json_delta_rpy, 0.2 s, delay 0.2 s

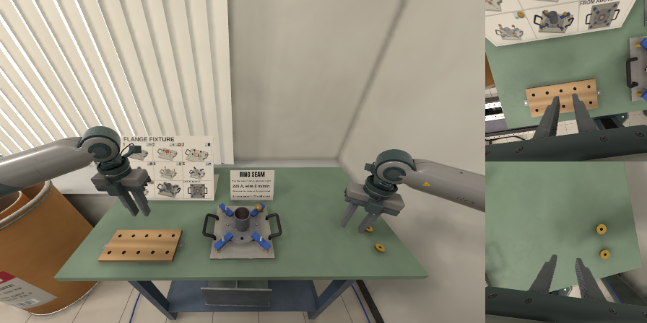R 468 -380 241, 0 1 -100, -42 -91 -1, 42. L 485 341 296, 0 0 -100, 0 -100 0, 29. Base. Head 0 35. Camera 142 0 748, 81 0 -58, 0 -100 0

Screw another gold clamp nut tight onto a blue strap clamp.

{"right": {"position": {"x": -9.9, "y": -30.5, "z": -2.3}, "rotation": {"roll": 0.2, "pitch": 0.0, "yaw": 7.7}, "grip": 0.34}}
